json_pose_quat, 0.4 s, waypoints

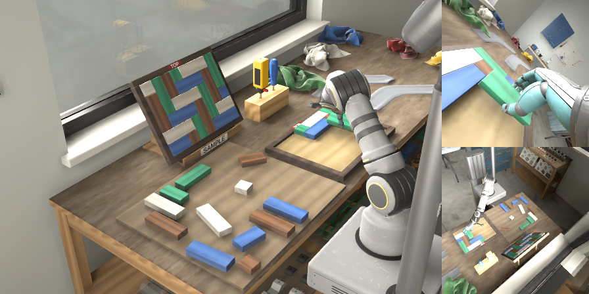R 416 -456 71, 1 -26 -96, 2 -96 26, 36, tips 13 15 104, 18 63 105, 3 64 105. Base. Camera -294 1040 959, 55 -65 -52, -78 -63 -3
{"arm": {"position": [0.416, -0.456, 0.071], "rotation": [0.133, 0.991, 0.011, 0.001], "gripper": 0.036, "thumb": [0.013, 0.015, 0.104], "index": [0.018, 0.063, 0.105], "middle": [0.003, 0.064, 0.105]}, "base": [0.000, 0.000, 0.000]}

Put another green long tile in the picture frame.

{"arm": {"position": [0.416, -0.458, 0.067], "rotation": [0.138, 0.990, 0.008, 0.002], "gripper": 0.022, "thumb": [0.014, 0.028, 0.102], "index": [0.017, 0.054, 0.104], "middle": [0.003, 0.059, 0.104]}}
